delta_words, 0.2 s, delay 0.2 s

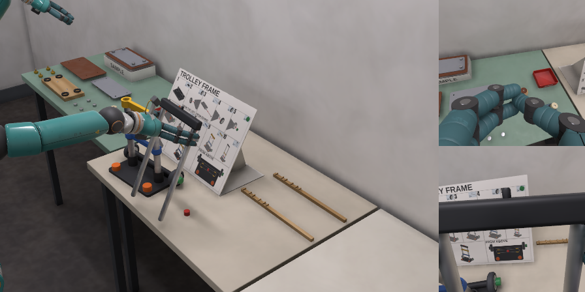R -126 781 1401, 67 42 61, 64 9 -76, 126, tips 0 -86 139, 12 82 141, -12 83 141. L -566 672 2031, 72 64 27, 36 -1 -93, 0, tips 0 9 142, 12 2 144, -12 2 144. Base. Camera 1823, 0 52 86, 100 1 0

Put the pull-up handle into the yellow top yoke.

R left 38 up 49 away 24 tipaway 6 ccw 1 tipright 9t500543512i500463510m500464510 L up 1 tipaway 0t500505502i500497502m500497502 B500500500
